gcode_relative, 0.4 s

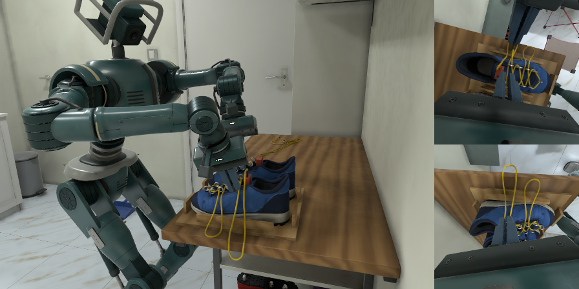R 529 -249 132, 12 46 -88, -93 -27 -27, 4. L 513 -161 152, 22 -30 -93, -97 -15 -19, 6. Base. Camera 795 -931 435, -39 88 -27, 92 40 -3

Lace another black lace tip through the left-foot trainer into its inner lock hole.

T1 G91 G1 X-8.6 Y-3.9 Z6.1 A-5.4 B1.1 C-7.5 S0.1
T2 G91 G1 X18.1 Y13.3 Z3.9 A-7.9 B7.7 C-1.4 S8.2
